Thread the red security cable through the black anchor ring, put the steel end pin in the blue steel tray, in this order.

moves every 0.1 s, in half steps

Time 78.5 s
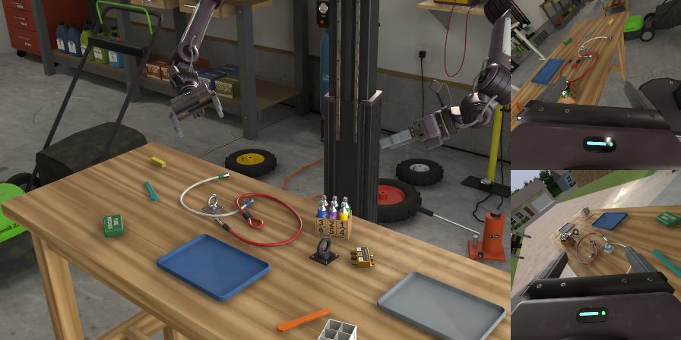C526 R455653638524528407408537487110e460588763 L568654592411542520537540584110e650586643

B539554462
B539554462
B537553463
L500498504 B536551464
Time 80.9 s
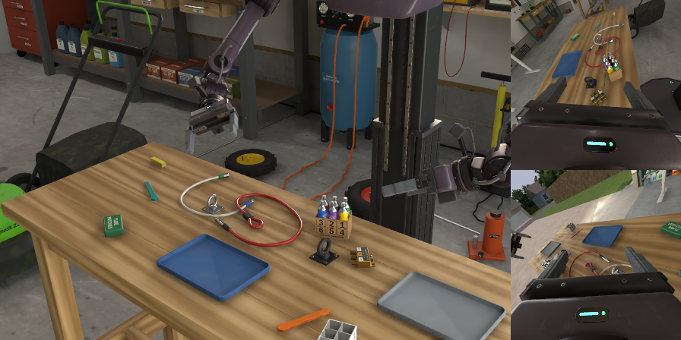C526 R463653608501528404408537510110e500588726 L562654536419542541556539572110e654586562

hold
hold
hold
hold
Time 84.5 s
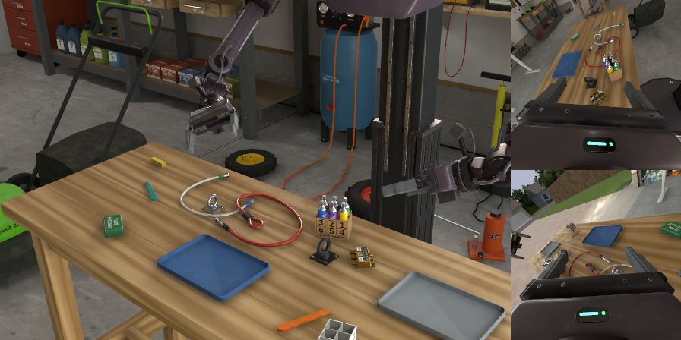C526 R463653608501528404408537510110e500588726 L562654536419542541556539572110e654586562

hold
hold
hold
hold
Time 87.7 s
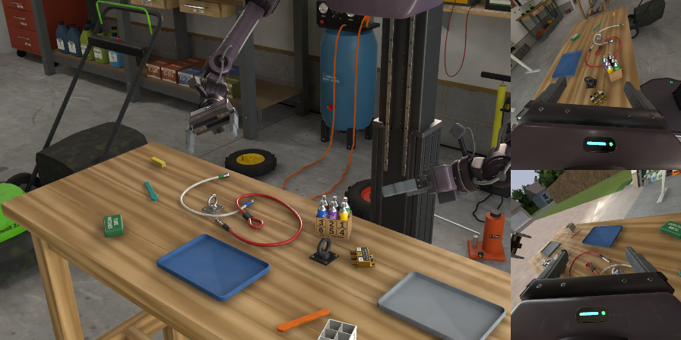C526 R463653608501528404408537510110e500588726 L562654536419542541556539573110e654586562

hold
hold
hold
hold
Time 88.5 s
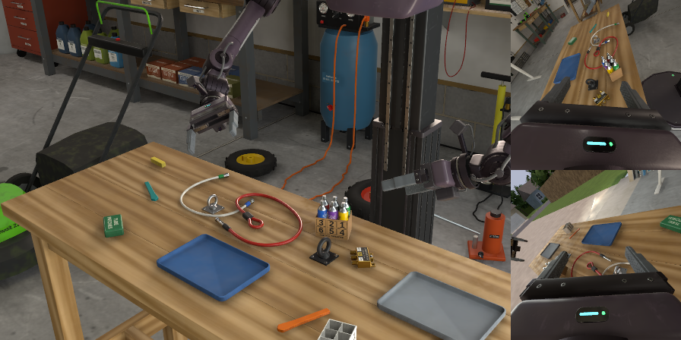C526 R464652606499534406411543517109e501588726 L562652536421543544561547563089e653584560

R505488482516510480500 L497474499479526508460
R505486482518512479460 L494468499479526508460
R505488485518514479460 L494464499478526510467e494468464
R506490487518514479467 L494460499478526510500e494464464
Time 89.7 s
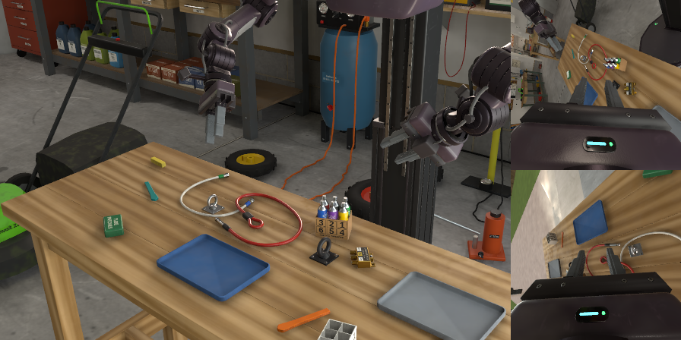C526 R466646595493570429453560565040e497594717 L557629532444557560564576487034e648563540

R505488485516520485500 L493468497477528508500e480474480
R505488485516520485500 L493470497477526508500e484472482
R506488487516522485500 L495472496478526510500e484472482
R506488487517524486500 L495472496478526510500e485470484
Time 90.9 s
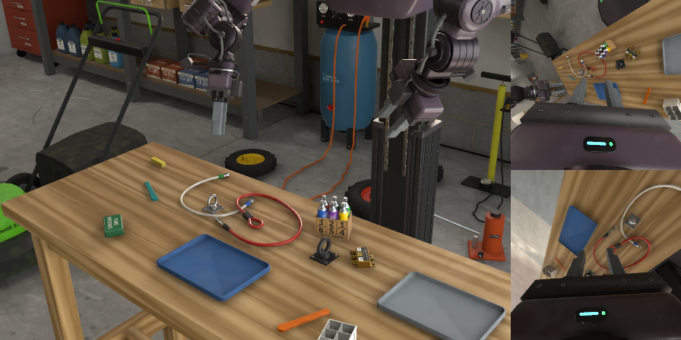C526 R470637583487593466512536593040e475593680 L554614528466579552518559422034e640544532

R502488492515528493500e406390439 L496482498478524507500e488484493
R503486493516528492500e430390431 L495482496477526508500e488488496
R505484492517528494500e452396424 L495484496478526510500e490484495
R507484488516528495500e471406421 L498486497478526510500e492480495
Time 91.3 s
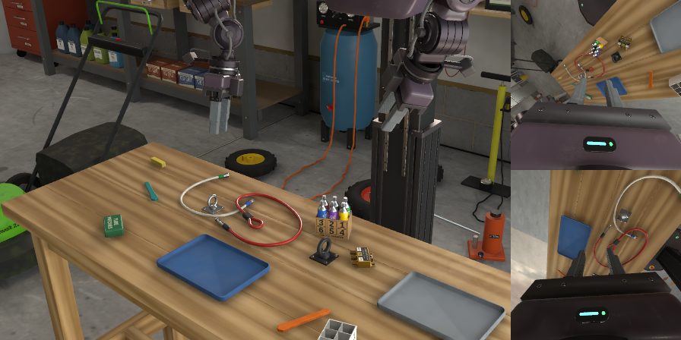C526 R470635581485597481534523591040e458569666 L552610526470585544498545411034e639541531

R506484487514528496500e486414421 L498486497475526509500
R504484488515526498500e497422424 L495486496477526508500
R505484490516526499500e507426425 L495488496478526510500
R504484488516528499500e517434425 L495490496478526510500
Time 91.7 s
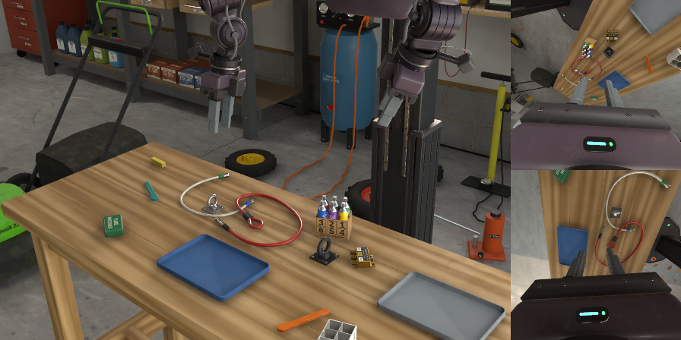C526 R471632577484599496553512584040e457551650 L552608524471590534476528407034e639538531

R505486490514528500500e525442427 L495490496478526510500
R506486491514528500500e529448434 L495490496478528510500
R504484491514528503500e535452435 L495490496477526508500
R504484491514526503500e542456435 L494492499475526509500
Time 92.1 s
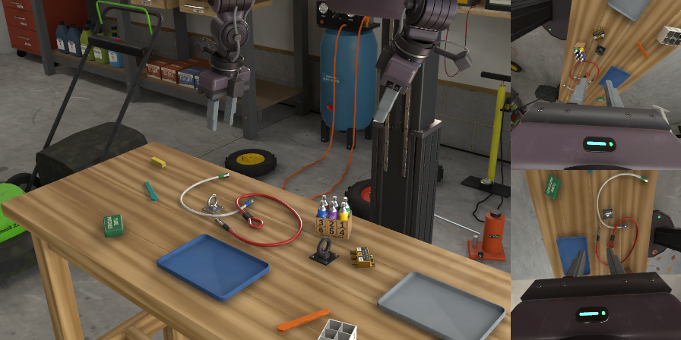C526 R472629575483598509568505573040e463539635 L551607523471593525458511410034e640537531

R505484490514526503500e549458436 L493494497476526511500
R505484490513526506500e555464437 L493494497478526510500
R505484490513524506500e558476439 L496496498479526508500
R504484488513524506500e562480444 L496496498479524508500
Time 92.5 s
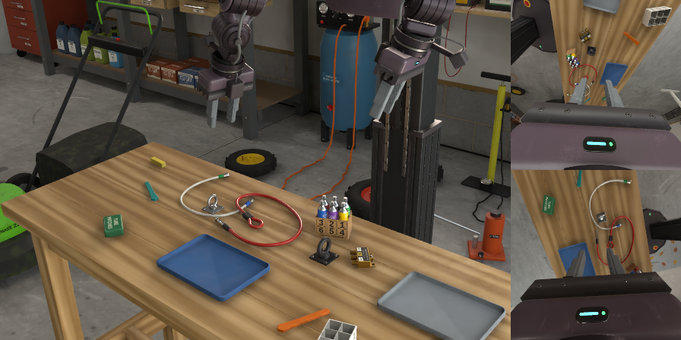C526 R473626571483595524583500556040e474530623 L549606521468594514439490422034e642536532

R505488492509518504500e554488454 L497498499483518506500
R503488493507512503500e542492469 L498496501489512505500
Re526498481 L498496504494506502500
R499496503500502500500 L498498504
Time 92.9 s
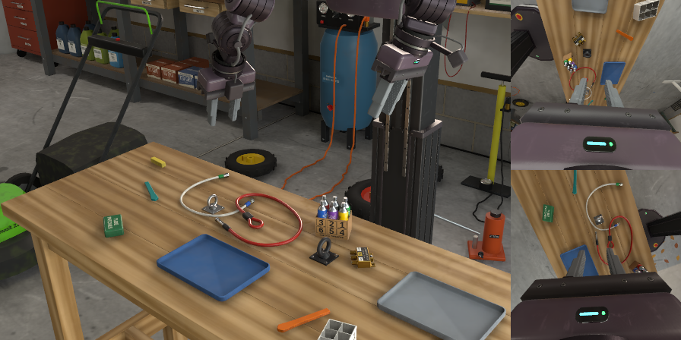C526 R474624569483594530587500549040e482527616 L549605521467594509433483428034e644537533

L498498504498500501500
R500500504
hold
hold
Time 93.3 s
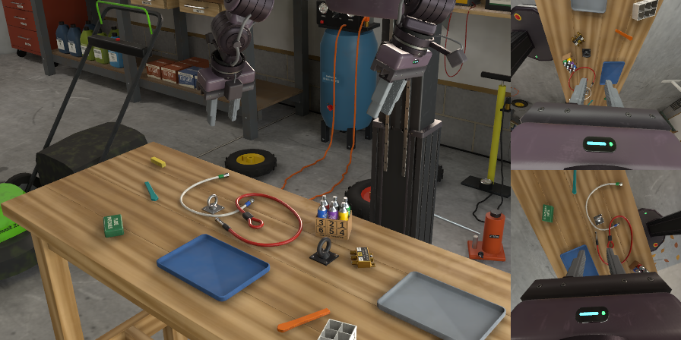C526 R473624569484594530587500549040e482528616 L549605521466594509433482428034e644537533

R502498506 L500498504
R503498508 L502498506
R501498509 L500496507
hold
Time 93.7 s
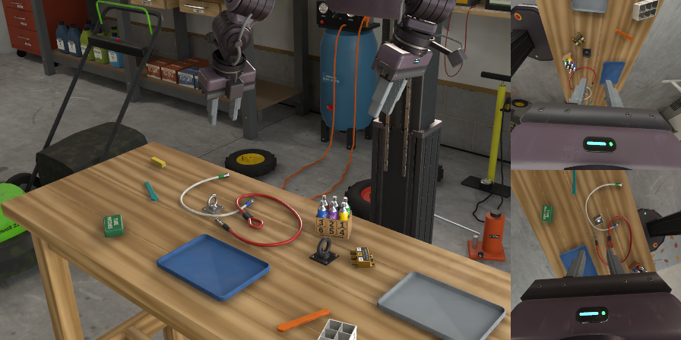C526 R474624570484594530587500549040e481527616 L549605521466594509433482428034e644537533

hold
hold
hold
hold
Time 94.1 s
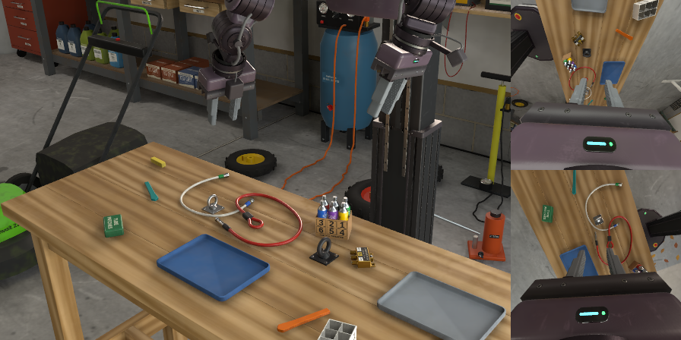C526 R474624570484594530587500549040e481527616 L549605521466594509433482428034e644537533

hold
L500500504
R500504504 L500504504
R500514504e507520493 L500512504e493512497
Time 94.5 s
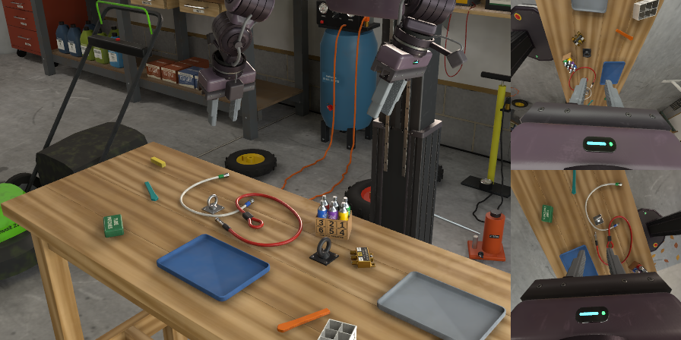C526 R474625570484594530587500549040e481528616 L549606521466594509433482428034e644537533

R500524504e507532493 L500524504e493526497
R500532504e506540494 L499532503e493536497
R499540503e506544494 L499540503e493538497
R500544504e507546493 L500542504e493536497
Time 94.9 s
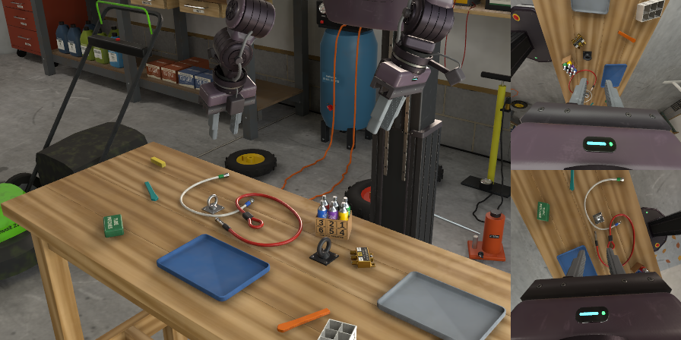C526 R474633570484594530587500549040e481535616 L549615521466594509433483428034e644544533

R500542504e507546493 L502540503e493538497
R500532504e506538494 L502532503500500500500e496536498
R500526504e507534496 L500528504e493528497
R500532504e507540496 L499532503e493534497
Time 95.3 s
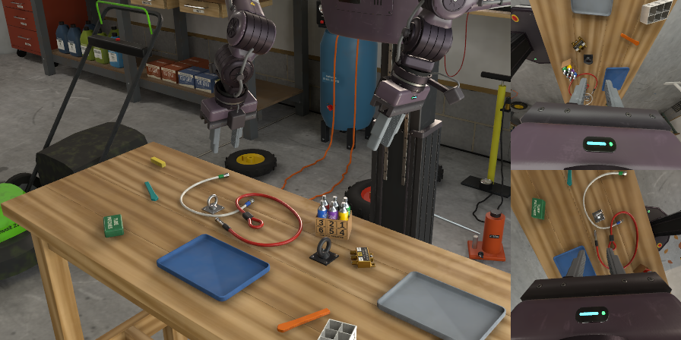C526 R474641570484594530587500549040e481543616 L549623521466594509433483428034e644551533

R500542504e506548494 L499540503e495544496
R500536504e506542494 L499536503e493538497
R500530504e507536496 L499530503e493532497
R500536504e507542496 L499536503e493538497
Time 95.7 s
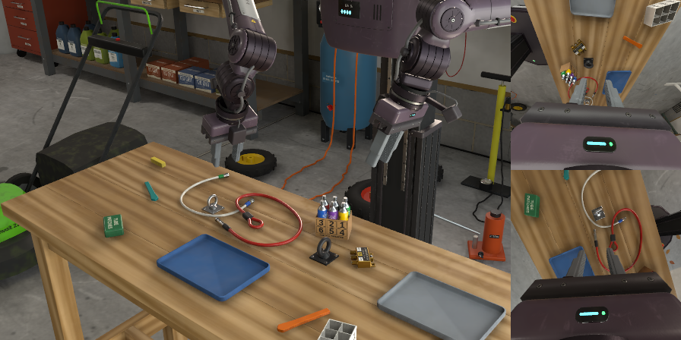C526 R474650570484594530587500549040e482551616 L549631521466594509433483428034e644560533

R500542504e506548494 L500542504e495544496
R500536504e506542494 L500534504e495536496
R500528504e507534496 L502528503e496530498
R500532504e507540496 L499532503e496536498
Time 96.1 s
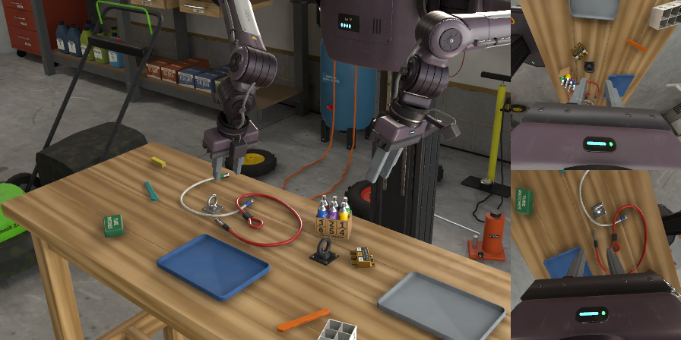C526 R474657570484594530587500549040e482560616 L549638521466594509433483428034e644568533

R500540504e506548494 L499540503e493544497
R499538503e506546494 L499538503e493540497
R499536503e506542494 L500536504e496538498
R500532504e507538496 L499530503e496534498
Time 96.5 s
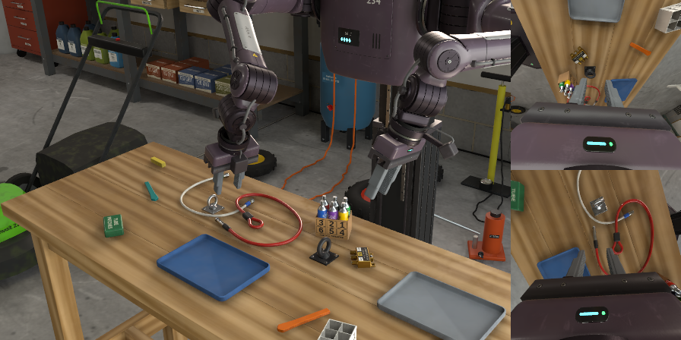C526 R474666570484594530587500549040e482569616 L549647521466594509433483428034e644577533

R500534504e507542496 L502534503e494536499
R500540504e506548494 L500538504e493542497
R500536504e506542494 L499536503e493538497
R500532504e507538496 L499532503e493534497
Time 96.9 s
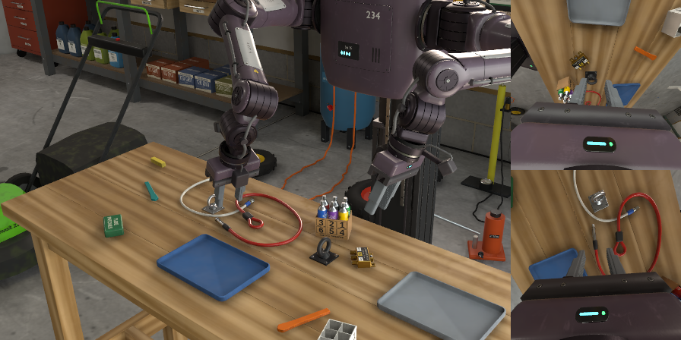C526 R474675570484594530587500549040e482577616 L549656521466594509433483428034e644585533

R500528504e505538497 L499526503e496538498
R500520504e505530497 L500520504e496532498
R499508503e503516498
hold
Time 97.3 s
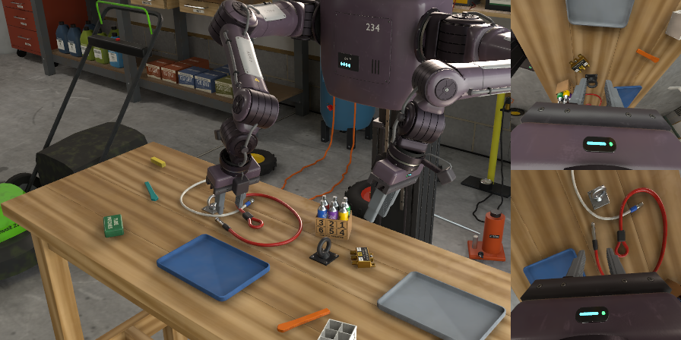C526 R474678570484594530587500549040e481582616 L549660521466594509433483428034e644591533

L499500503
hold
hold
hold
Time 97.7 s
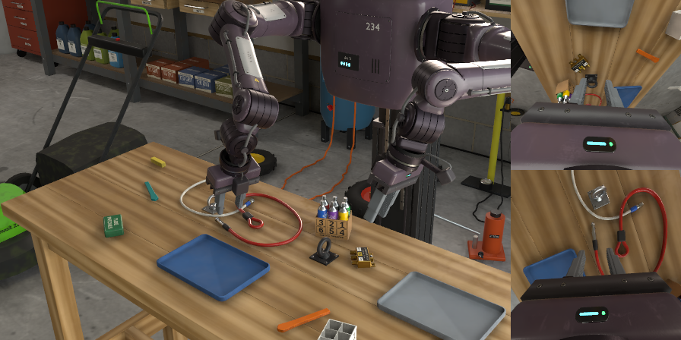C526 R474679570484594530587500549040e481582616 L549660521466594509433483428034e644591533

hold
hold
hold
hold
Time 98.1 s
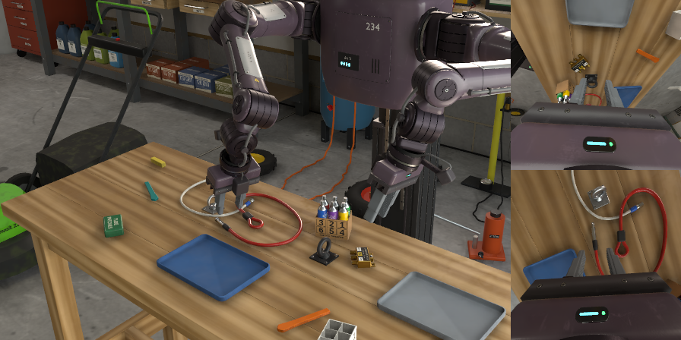C526 R474679570484594530587500549040e481582616 L549660521466594509433483428034e644591533

hold
hold
hold
hold
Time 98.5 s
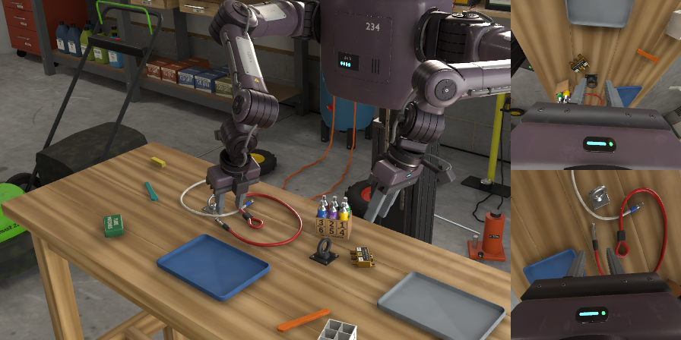C526 R474679570484594530587500549040e481582616 L549660521466594509433483428034e644591533

hold
hold
hold
hold
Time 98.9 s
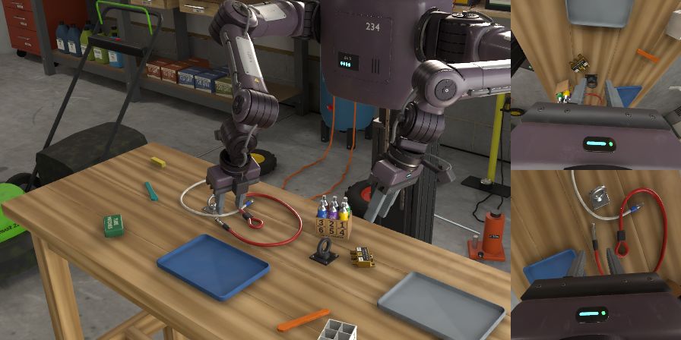C526 R474679570484594530587500549040e481582616 L549660521466594509433483428034e644591533

hold
hold
hold
hold
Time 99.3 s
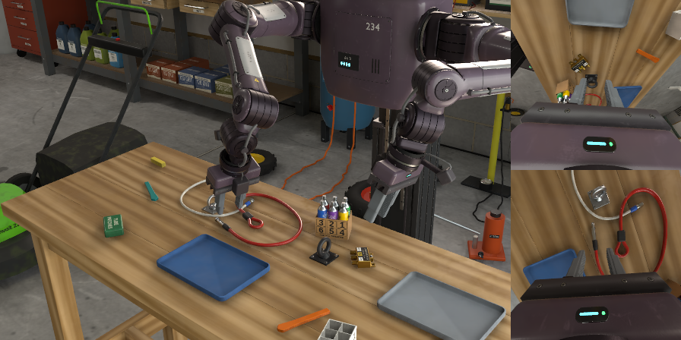C526 R474679570484594530587500549040e481582616 L549660521466594509433483428034e644591533

hold
hold
hold
hold
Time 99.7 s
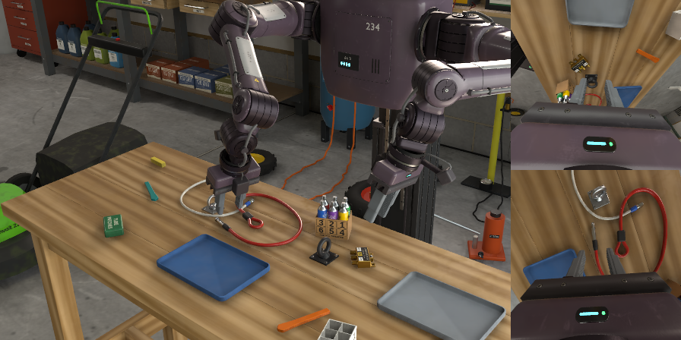C526 R474679570484594530587500549040e481582616 L549660521466594509433483428034e644591533

hold
hold
hold
hold
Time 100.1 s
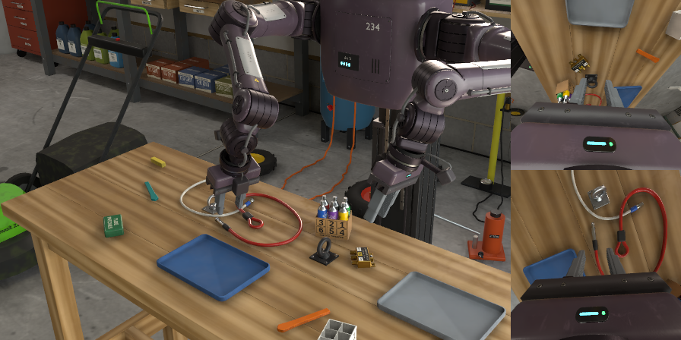C526 R474679570484594530587500549040e481582616 L549660521466594509433483428034e644591533

hold
hold
hold
hold
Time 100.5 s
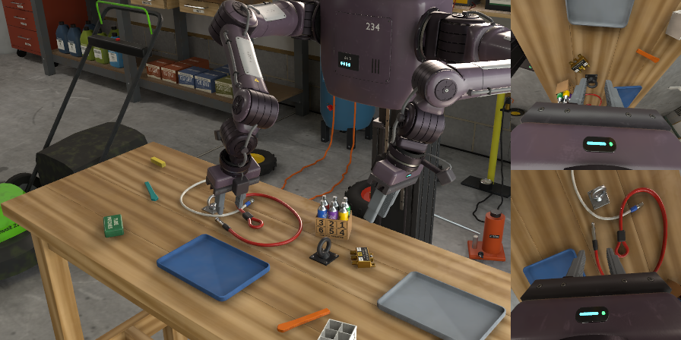C526 R474679570484594530587500549040e481582616 L549660521466594509433483428034e644591533

hold
hold
hold
hold
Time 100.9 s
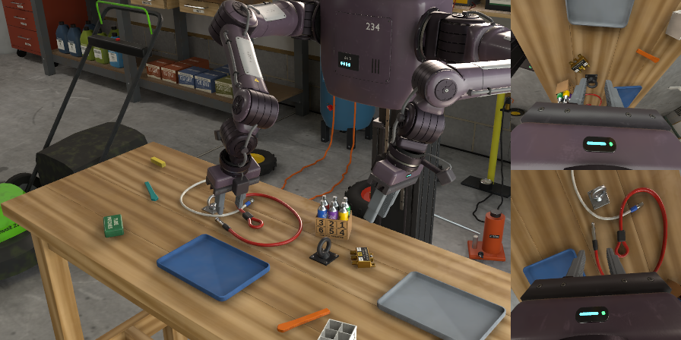C526 R474679570484594530587500549040e481582616 L549660521466594509433483428034e644591533

hold
hold
hold
hold
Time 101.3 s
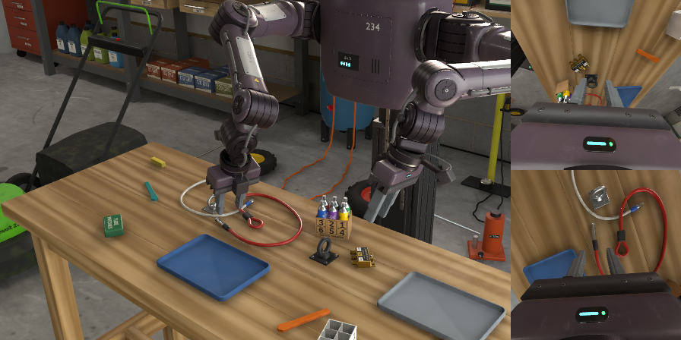C526 R474679570484594530587500549040e481582616 L549660521466594509433483428034e644591533

hold
hold
hold
hold
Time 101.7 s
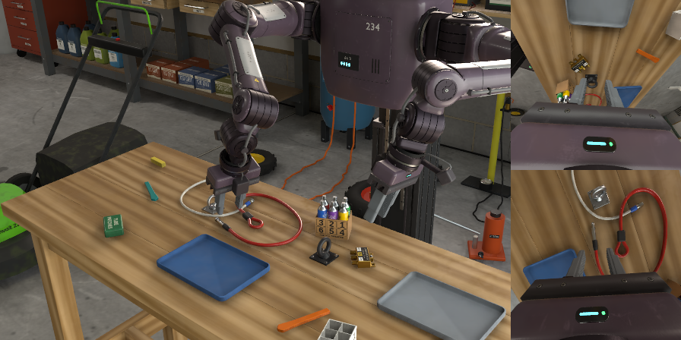C526 R474679570484594530587500549040e481582616 L549660521466594509433483428034e644591533

hold
hold
hold
hold
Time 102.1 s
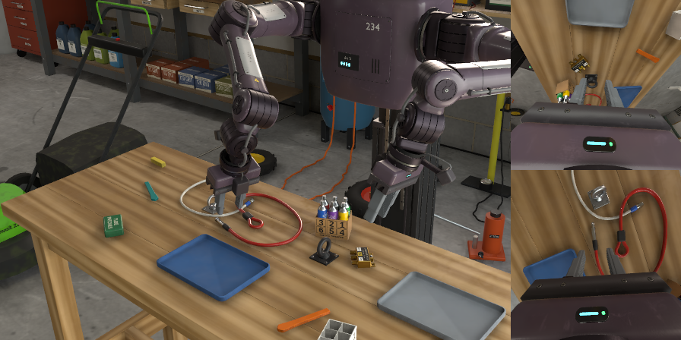C526 R474679570484594530587500549040e481582616 L549660521466594509433483428034e644591533

hold
hold
hold
hold
